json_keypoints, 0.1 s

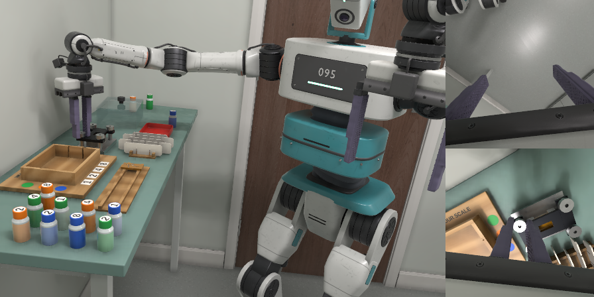R 522 -563 61, 0 0 -100, -100 -8 0, 23. L 445 294 229, 0 0 -100, 0 100 0, 128. Base. Camera 1091 481 457, -71 -61 -34, -67 74 9
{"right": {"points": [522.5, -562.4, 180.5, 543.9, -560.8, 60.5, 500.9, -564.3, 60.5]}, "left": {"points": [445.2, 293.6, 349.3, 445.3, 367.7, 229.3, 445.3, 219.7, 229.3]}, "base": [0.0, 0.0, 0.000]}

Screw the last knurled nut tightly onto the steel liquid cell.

{"right": {"points": [522.5, -562.4, 180.8, 532.0, -565.7, 60.8, 512.9, -559.4, 60.8]}, "left": {"points": [445.2, 293.7, 349.3, 445.3, 367.8, 229.3, 445.2, 219.8, 229.3]}}
